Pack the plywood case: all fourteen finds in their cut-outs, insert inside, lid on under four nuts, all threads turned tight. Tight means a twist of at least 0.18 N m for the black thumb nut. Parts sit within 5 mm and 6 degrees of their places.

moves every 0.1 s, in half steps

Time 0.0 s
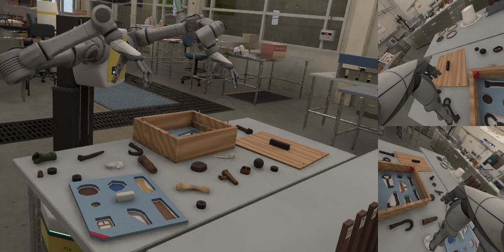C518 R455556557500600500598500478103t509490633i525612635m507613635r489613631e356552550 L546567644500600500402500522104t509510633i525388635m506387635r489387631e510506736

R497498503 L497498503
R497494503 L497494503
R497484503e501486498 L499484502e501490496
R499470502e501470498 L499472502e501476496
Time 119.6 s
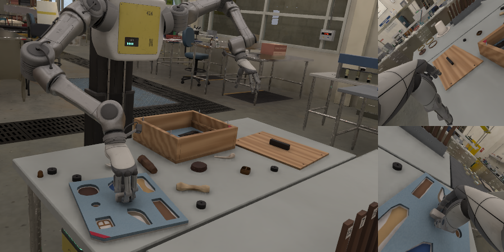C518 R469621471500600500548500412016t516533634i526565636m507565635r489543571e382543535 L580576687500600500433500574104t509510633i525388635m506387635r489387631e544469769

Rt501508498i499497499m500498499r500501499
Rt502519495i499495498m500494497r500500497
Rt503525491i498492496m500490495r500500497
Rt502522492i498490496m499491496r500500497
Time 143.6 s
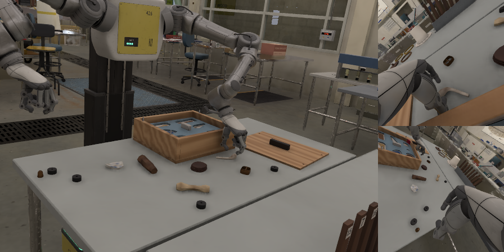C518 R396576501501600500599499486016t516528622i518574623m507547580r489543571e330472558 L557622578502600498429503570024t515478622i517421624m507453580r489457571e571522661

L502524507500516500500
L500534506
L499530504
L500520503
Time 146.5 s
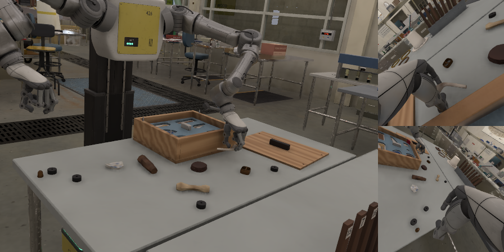C518 R396576501501600500599499486016t516528622i518574623m507547580r489543571e330472558 L558616579503600498434503575012t516470622i518430623m507452568r489454561e573517663

L495408509501512501500
L488416516501522501500
L483432522500534500500
L478454531500546500500
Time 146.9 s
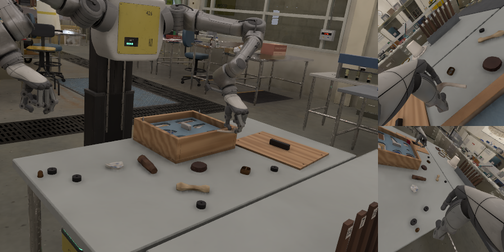C518 R396576501501600500599499486016t516528622i518574623m507547580r489543571e330472558 L556601581502600498443503582013t516469622i518430623m507451568r489454560e577503670

L472474537501556501500
L468488541501564501500e505450524
L464496543501570501500t500491498e501442511
L461500543500572503500t500491498e491426486
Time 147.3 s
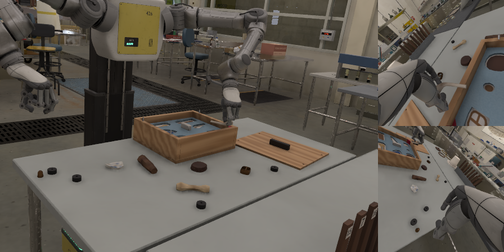C518 R396576502501600500599499486016t516528622i518574623m507547580r489543571e330472558 L550596588502600497482503598013t516469622i518430623m507451568r489454560e579493676

L461500543500572503500t500491498e471406442
L463500542499572501500t500491498
L467498543499570501500t500491498
L467498546501570501500t500491498e429420390
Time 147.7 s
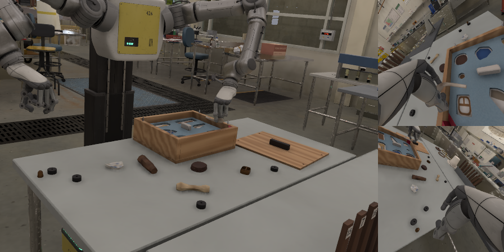C518 R396576501501600500599499486016t516528622i518574623m507547580r489543571e330472558 L541596597499600496539504592013t516469622i518429623m507451568r489454560e571473661

L466498547503572500500t500491498e437450408
L464500549503572500500t500491498e445470424
L466500547503572500500t500491498e448484429
L466502547503572500500t500491498e450492433
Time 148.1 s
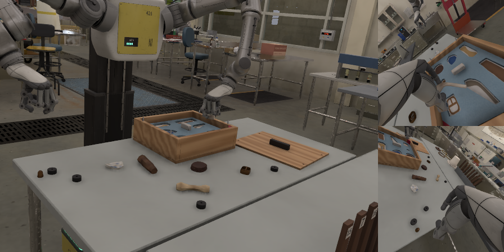C518 R396576502501600500599499486016t516528622i518574623m507547580r489543571e330472558 L533596606498600497579504561013t516469622i518429623m507451568r489454560e561466648

L464500546503572500500t500491498e451496437
L464506543503570500500t500491497e458502446
L467514540501564499500t500491497e460512448
L471528536500556500500t500491498
